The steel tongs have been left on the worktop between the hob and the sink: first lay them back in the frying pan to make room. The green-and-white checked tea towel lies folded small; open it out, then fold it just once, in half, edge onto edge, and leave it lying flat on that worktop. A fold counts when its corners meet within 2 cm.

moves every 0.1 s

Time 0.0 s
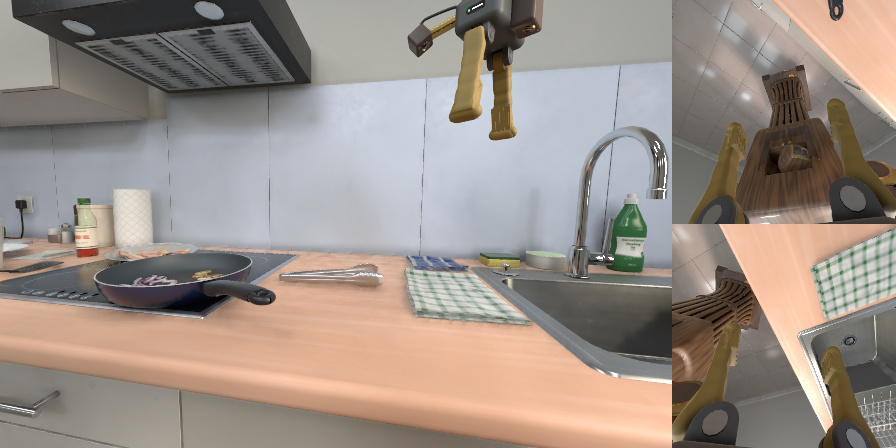C505 R542478331500600499574501567100e523409257 L462465285499600500574501567100e448413209

R501500498 L501500498
R501499500
R499501503500502500500
R495503509500505501500
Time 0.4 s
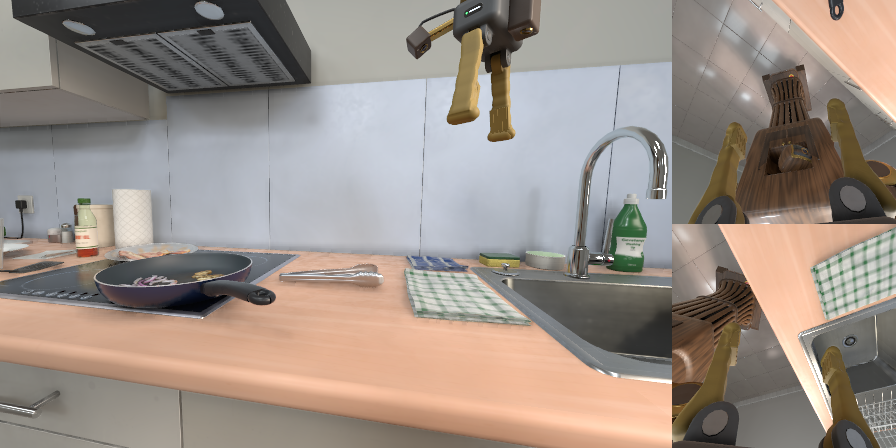C505 R541478332500600499575501566100e523409257 L462464285499600500574501567100e448413209

R490507517499509501500e496505532
R485510525499513502500e498506540
R480515533498517503500e499509548
R475520539498521505500e498513555
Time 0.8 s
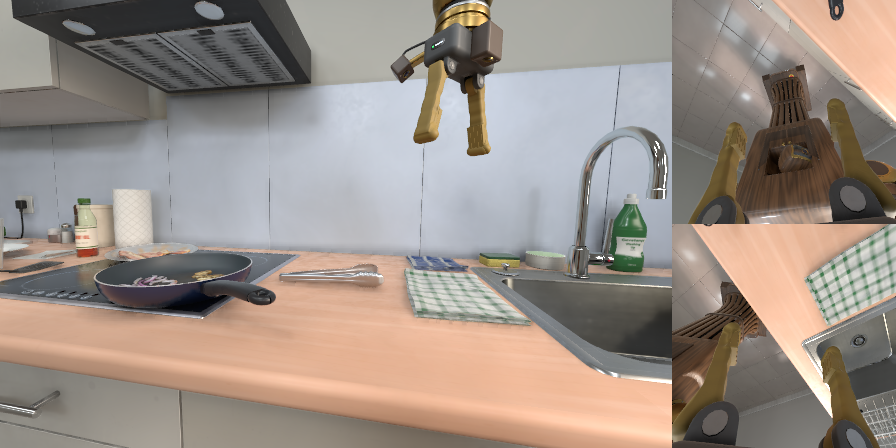C505 R535482341497600497585504553100e524409265 L462464285499600500574501567100e448413209

R469526544497525506500e499517562
R465531547496529507500e501522566
R462536549495533509500e503527570
R461540550493537511500e505534572
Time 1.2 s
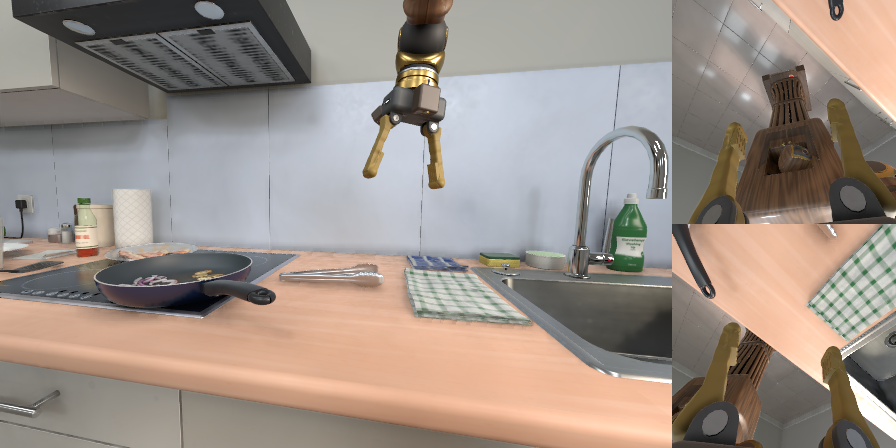C505 R522493358487599493597514520100e525414283 L462464285499600500574501567100e448412209

R462542551492540512500e507540573
R464544550490543513500e510546571
R467543549488545514500e514551568
R473542548486547515500e516555564
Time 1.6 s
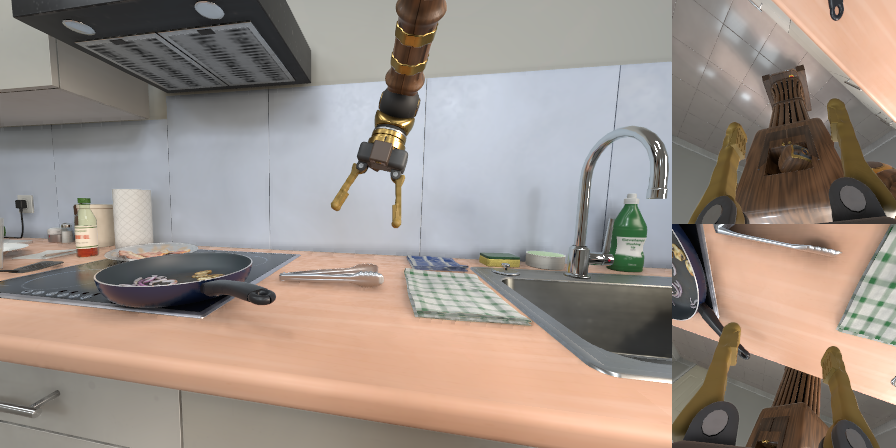C505 R509508375469595491591527468100e530425304 L462464285499600500574501567100e448412208

R480538547485548515500e519558559
R488535546484548515500e520559552
R496531544483547515500e521560545
R503526541483545515500e521558539
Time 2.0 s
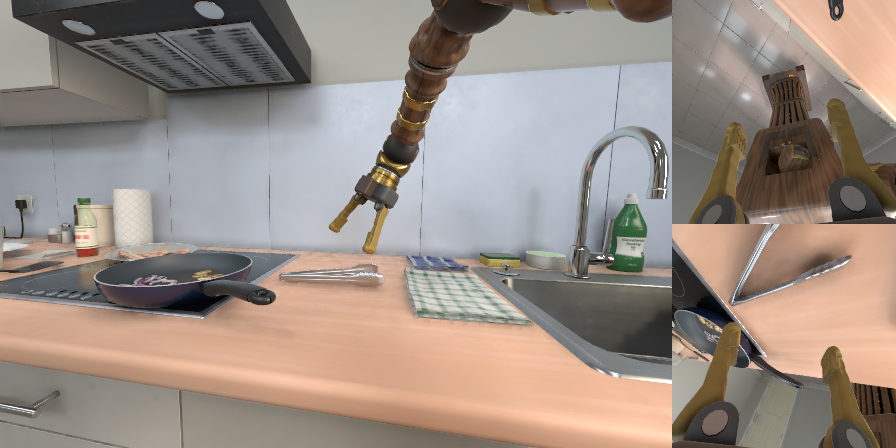C505 R504521392450586495553527420100e539440320 L462464285499600500574501567100e448412208

R510522538484542514500e520555532
R514517534486537513500e519551526
R517513529488532511500e515547522
R517509523490527509500e512540517
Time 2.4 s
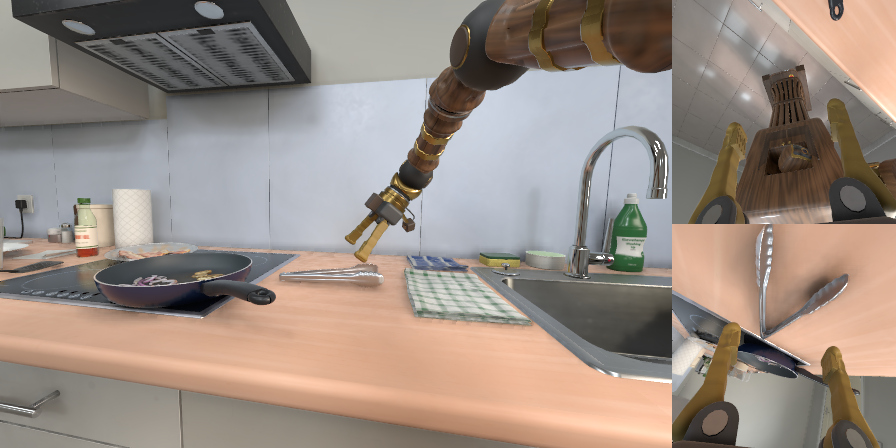C505 R508527404438578505511515402100e547452328 L462464285499600500574501567100e448412208

R516506517492521507500
R512503510495514505500
R508501505497508503500
hold
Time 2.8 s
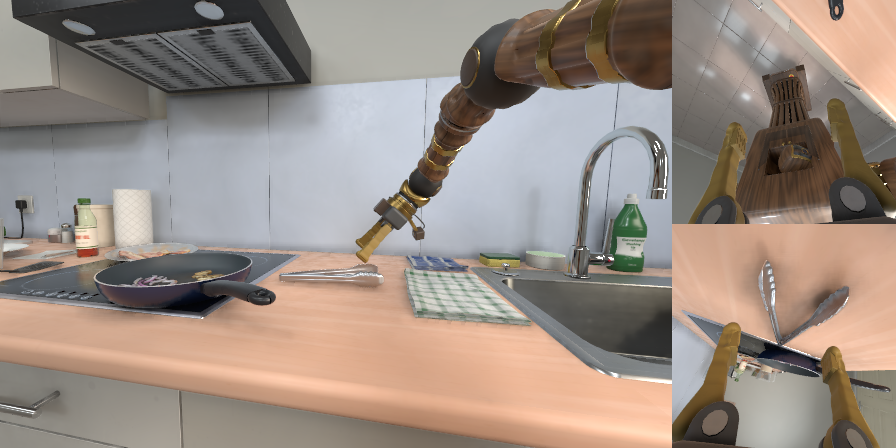C505 R512529409435575510494508401100e552457330 L462464285499600500574501567100e448413209

hold
hold
R501498496501500500500
hold
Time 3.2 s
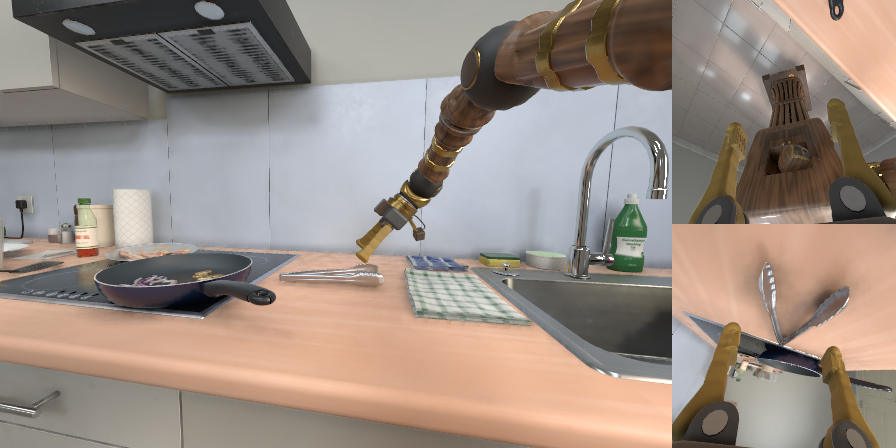C505 R512529409435575510494508401100e552457331 L462464285499600500574501567100e448413209

R500500496
R499503496
R497508496
R495513497
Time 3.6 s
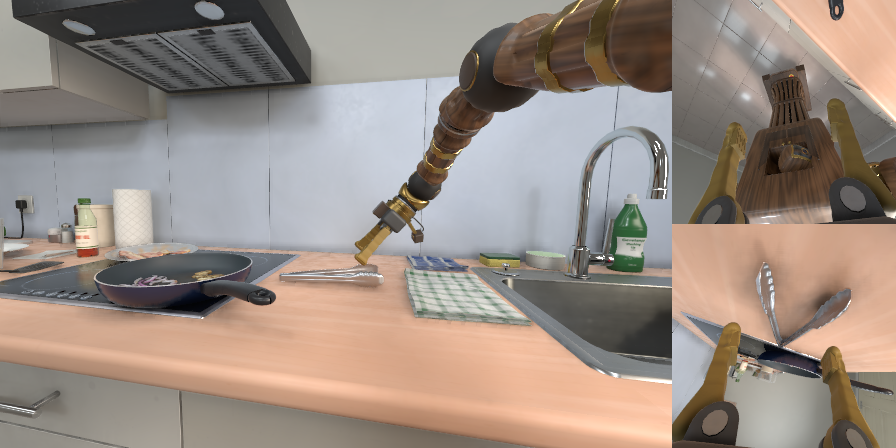C505 R511531409435575510494508401100e552457331 L463464285499600500574501567100e448413209

R492518497500500499500
R490523497
R489524497500501499500
R490523496
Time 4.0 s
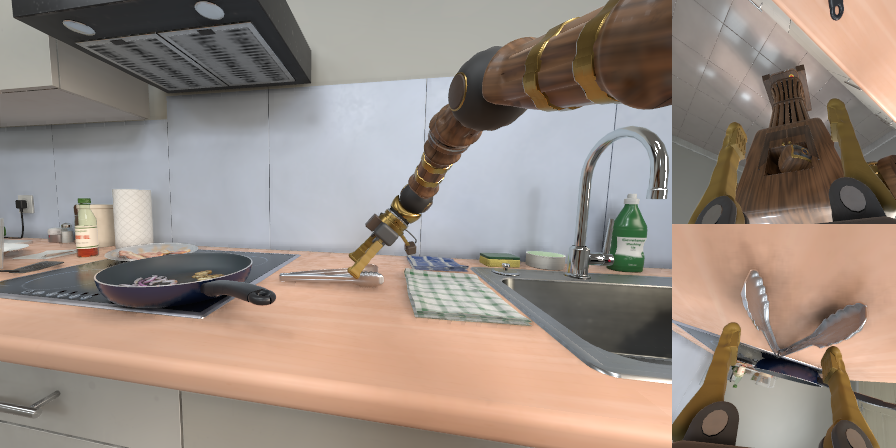C505 R507538409435576510494508401100e549463332 L463465285499600500574501567100e448413209

R492519496
R495513496
R497507496500500500500
hold
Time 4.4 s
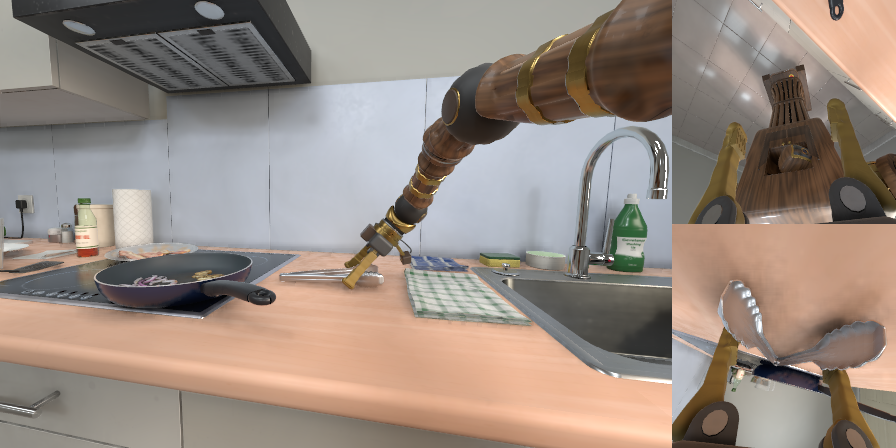C505 R505544409435576510493508401100e547467333 L463464285499600500574501567100e448412209

hold
hold
hold
hold
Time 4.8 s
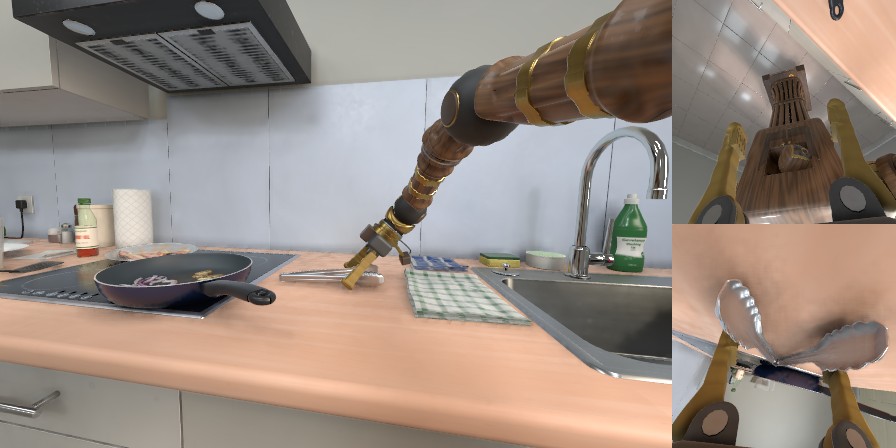C505 R504545409435576510494507400100e547467333 L462464285499600500574501567100e448413209

hold
R503497495
hold
hold
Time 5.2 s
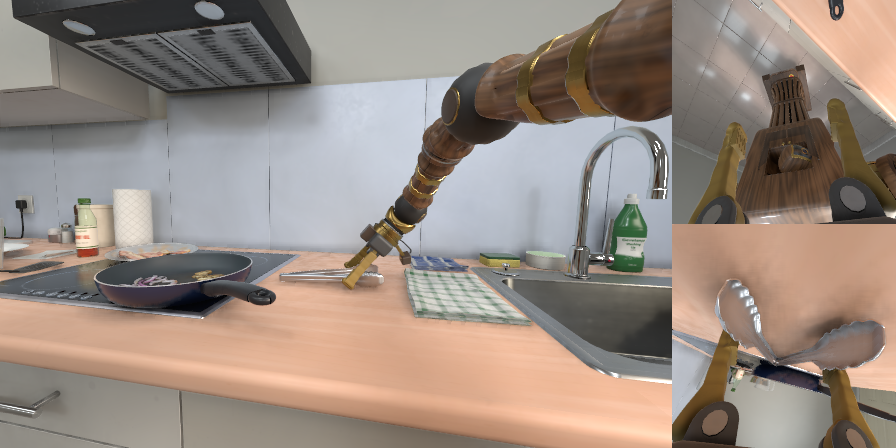C505 R504544409435576510494508400100e547467333 L462464285499600500574501567100e448413209

hold
hold
R502498496500501500460
R502498496500501500460
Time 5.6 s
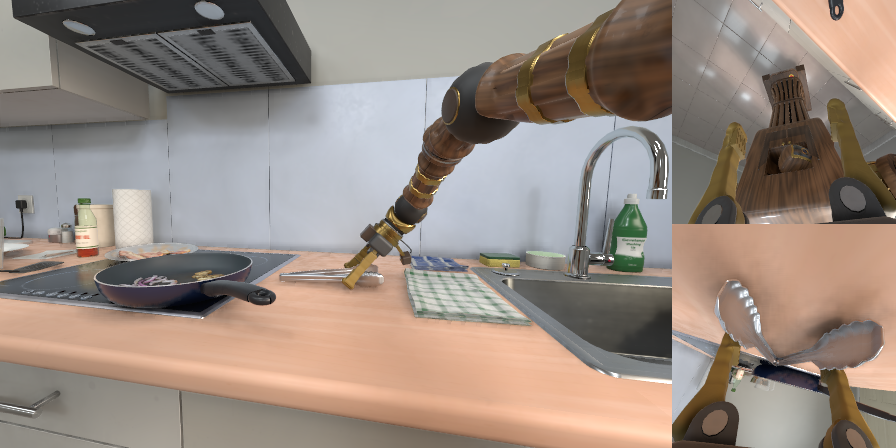C505 R505544409435576510493507400087e547467333 L463464285499600500574501567100e448413209

R502498496500500500460
R502498496500500500490
R501499496500500500490
R502498496501500500490
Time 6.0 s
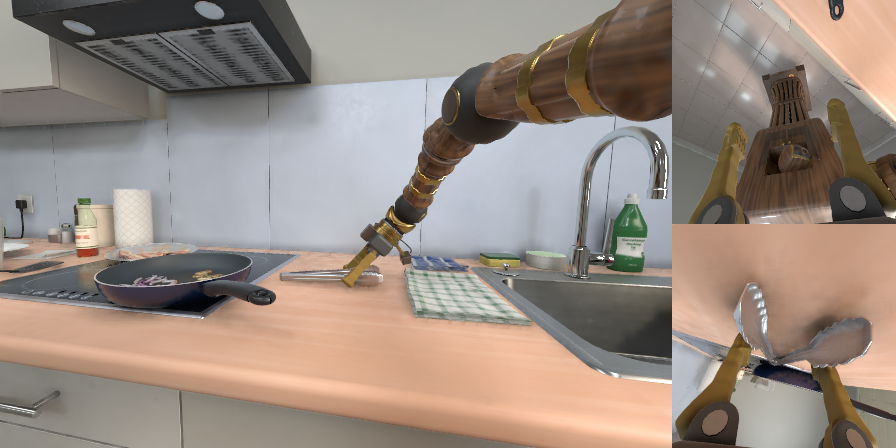C505 R505544409435576510494507400064e547467333 L463465285499600500574501567100e448413209

R502498496501500500490
R502498496500500500490
R502498497500501500490
R502498497500501500490
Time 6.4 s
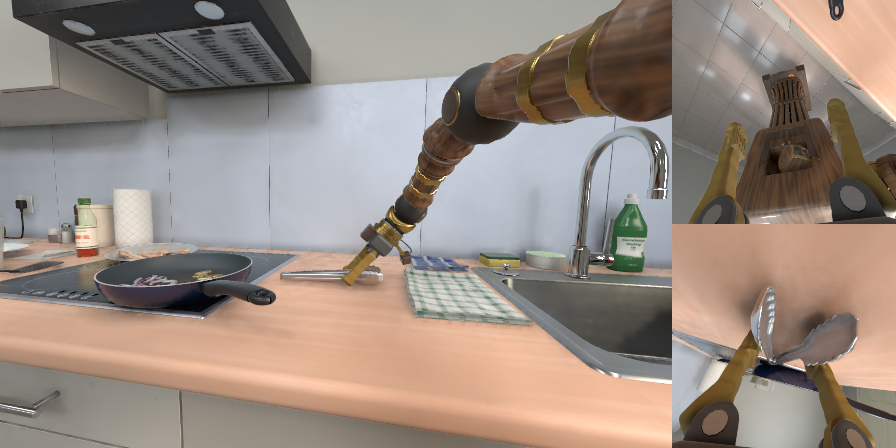C505 R505544409436576510493507400049e547467333 L463464285499600500574501567100e448413209

R501498496500500500490
R501498496500500500490
R502498496501500500490
R502498496501500500490
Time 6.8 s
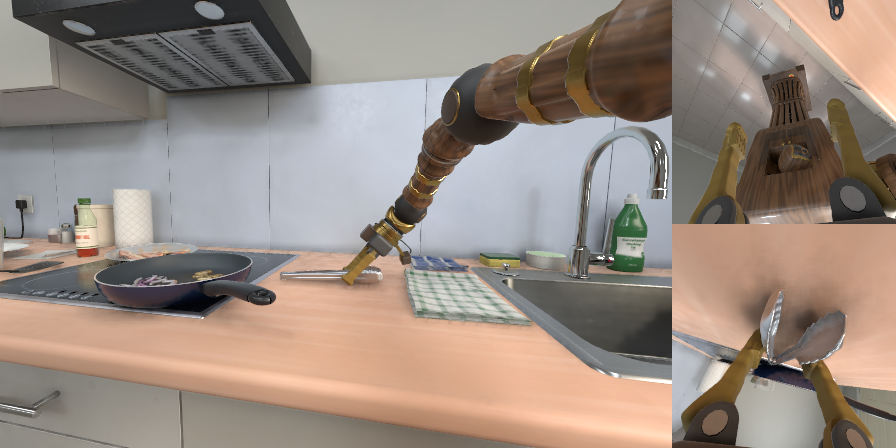C505 R504544409436576510494507400039e547467333 L463464285499600500574501567100e448413209

R502498496501500500490
R502498496500501500490
R502498496500501500490
R502497496500500500490
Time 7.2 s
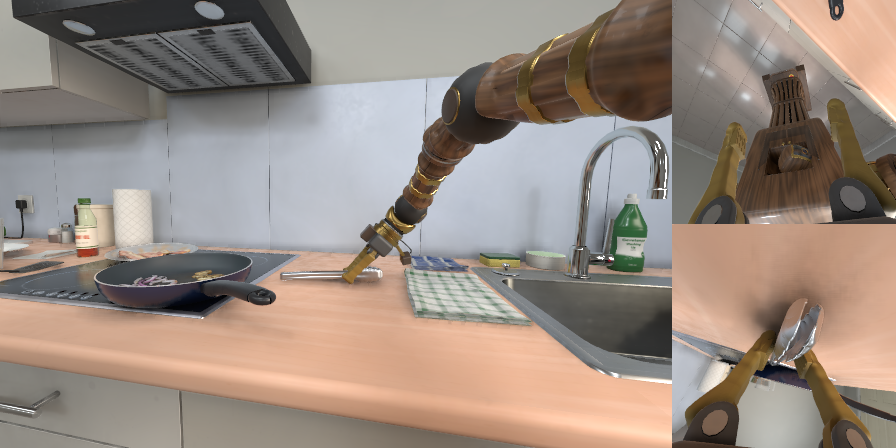C505 R505544409436576510493507400021e547467333 L462464285499600500574501567100e448413209

R502497496500500500490
R502498496500500500491
R502498496500500500492
R502498496501500500492
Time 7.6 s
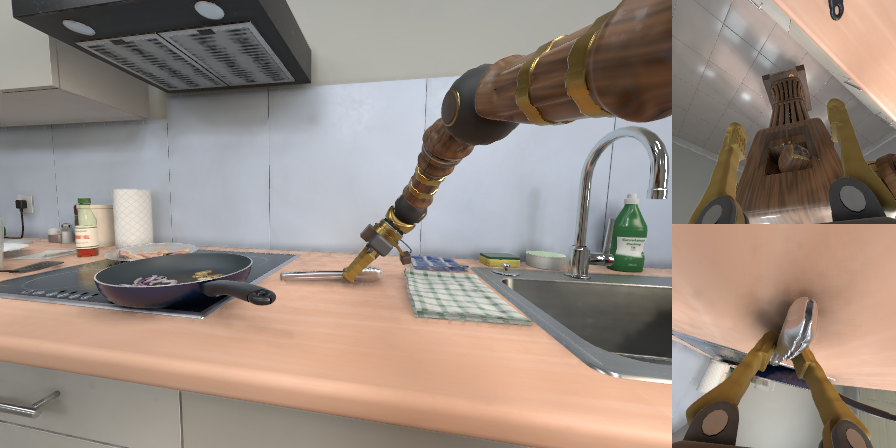C505 R504544409436576509494507400017e547467333 L463464285499600500574501567100e448413209

hold
hold
hold
hold
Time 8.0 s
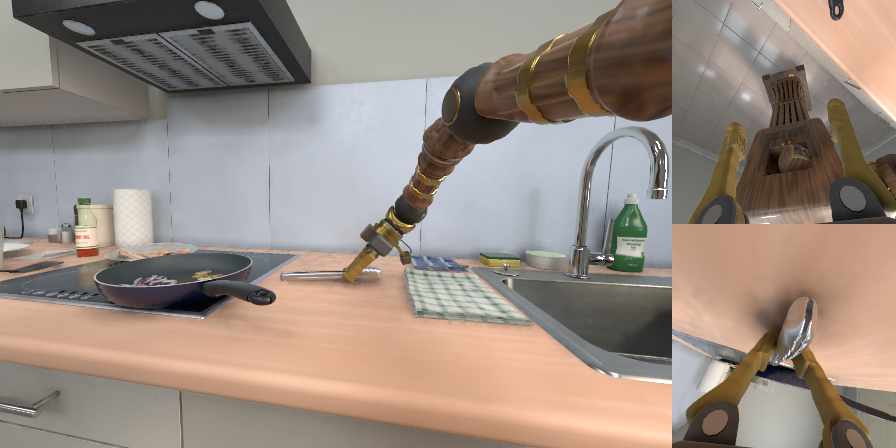C505 R505544409436576510494508400016e547467333 L463464285499600500574501567100e448413209

hold
R501493496
R500488495
R499479494
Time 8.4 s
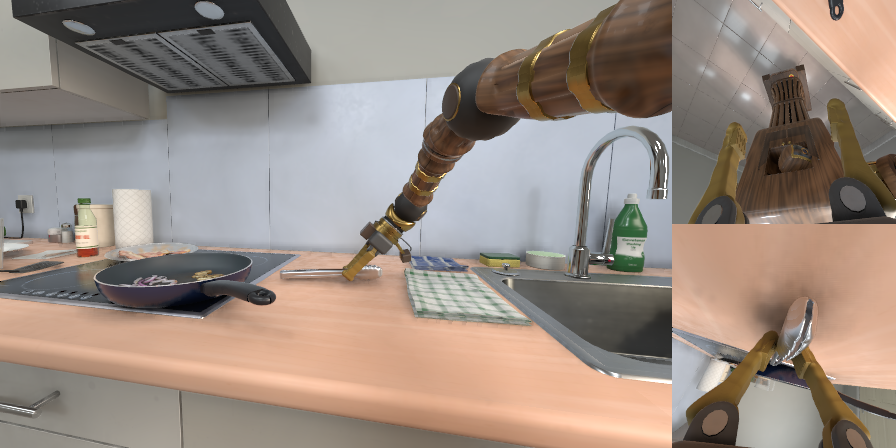C505 R504542409436576510494508400016e547466333 L462464285499600500574501567100e448413209

R497471493
R493463492500501500500
R488459491500502500500
R478463489499505500500
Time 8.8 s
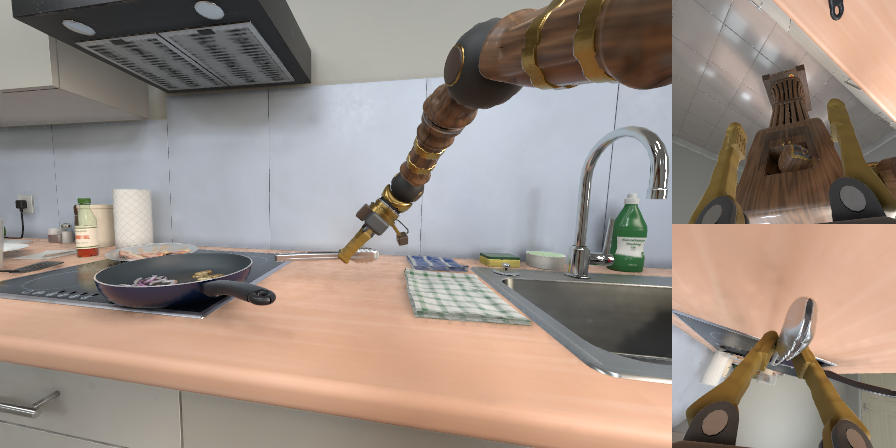C505 R501530407436576511492508401016e547457330 L463464285499600500574501567100e448413209

R467470488499507500500
R453480485499510500500
R443488483499512501500
R435494481498515501500
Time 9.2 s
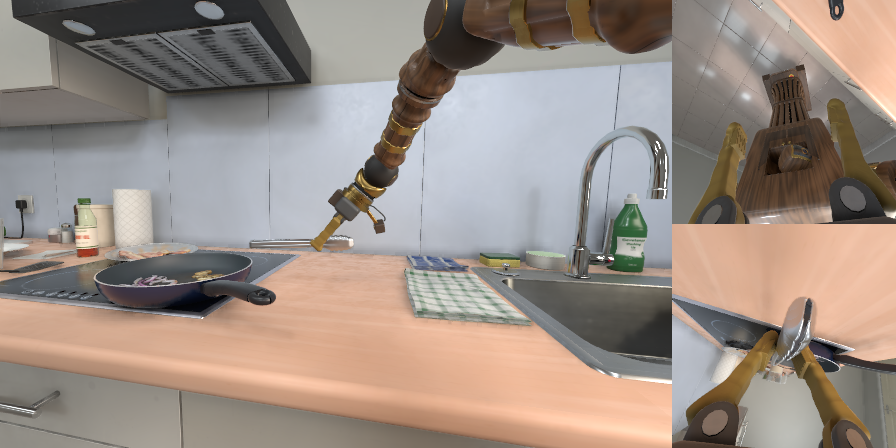C505 R484524402437576517480506402016e538447325 L462465285499600500574501567100e448413209

R432497480498516501500e442510486
R431498480498516501500e438515483
R431498480498516501500
R431499480498516501500
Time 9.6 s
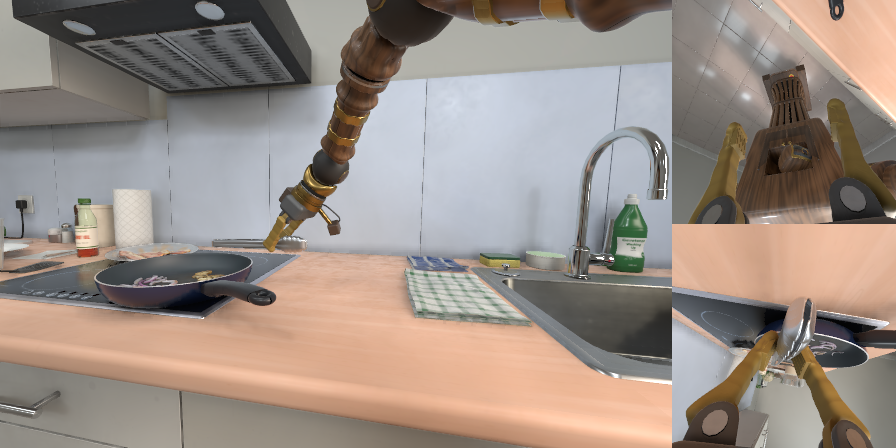C505 R459524396442577527461503408016e521445317 L463465285499600500574501567100e448413209

R432499480498516501500 L501500498
R434500480499515501500
R438503480499513501500
R446507482499510501500
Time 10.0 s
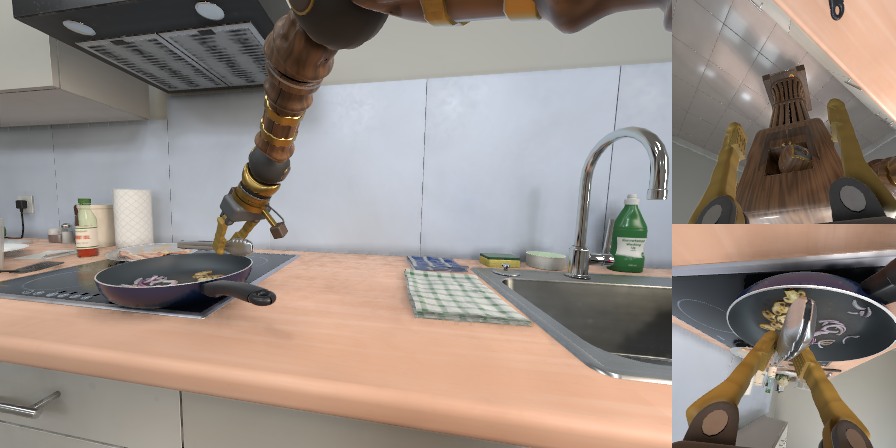C505 R438525391446577534447501415016e503451307 L462465285499600500574501567100e448413209

R455512484500507501500
R468518486500504501500
R480522488
R491522491
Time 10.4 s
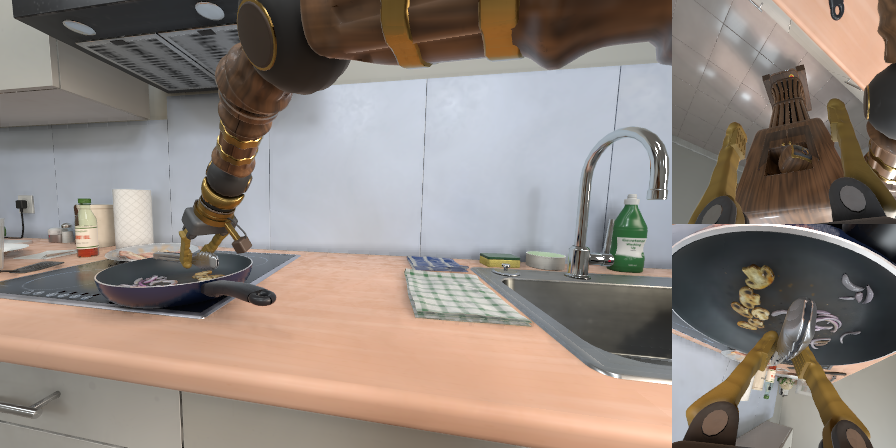C505 R423532386449578537442500418017e494462303 L462465285499600500574501567100e448412209

R499519494
R504514496
R506508496
R506503496500501501500
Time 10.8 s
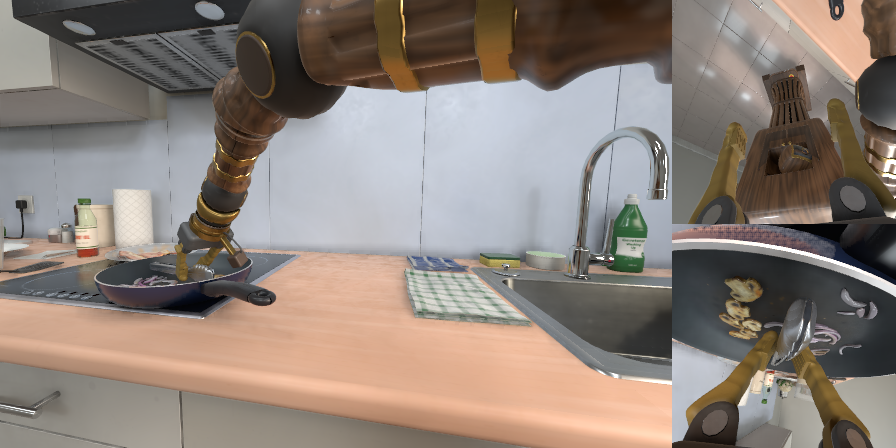C505 R422538386449578537442500418017e493467304 L462465285499600500574501567100e448412208

hold
hold
R507497496
hold
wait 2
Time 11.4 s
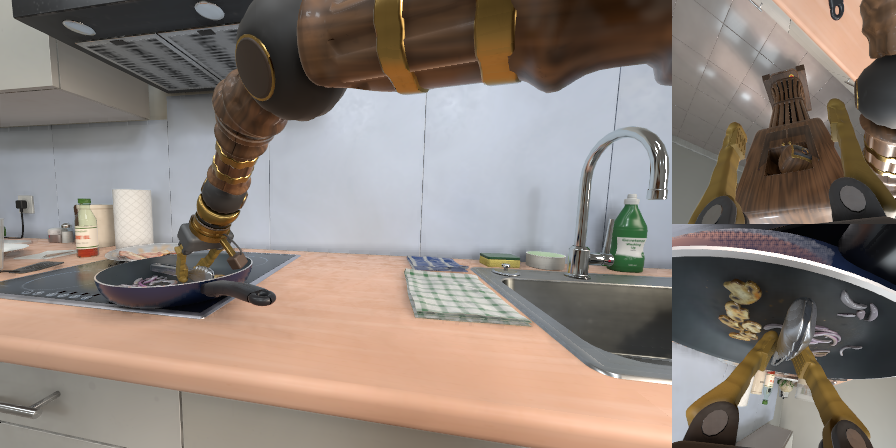C505 R422538386449578537442500419017e493468304 L462465285499600500574501567100e448412209

hold
hold
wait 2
R507498496501500501500
R508500496501499502500
